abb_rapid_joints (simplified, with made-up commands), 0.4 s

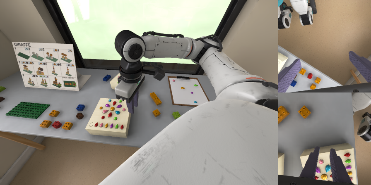R joints 90 49 -76 128 97 -100 51, 342 -173 124, 1 1 -100, -49 87 0, 28. L joints 132 61 -94 111 -58 113 -125, 344 289 299, 0 0 -100, 0 100 0, 128. Torso joints 237. Base. Head -37 46. Camera 134 -49 467, 55 -42 -72, -61 -80 0
T_ROB_R: MoveAbsJ [89.6,48.9,-76.4,128.4,97.5,-100.0,50.6], v10, fine, tool0;
T_ROB_R: g_MoveTo 27.9;
T_ROB_L: MoveAbsJ [132.1,61.4,-94.2,110.6,-58.0,112.6,-125.0], v10, fine, tool0;
T_ROB_L: g_MoveTo 128.0;
Set_torso [237.3];
Set_base [0.0,0.0,0.0];
Set_head [-37.3,45.9];

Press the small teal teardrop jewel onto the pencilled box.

T_ROB_R: MoveAbsJ [86.3,76.0,-73.4,137.5,98.9,-99.2,53.4], v300, fine, tool0;
Set_base [-0.1,0.0,0.0];
Set_head [-37.2,45.9];
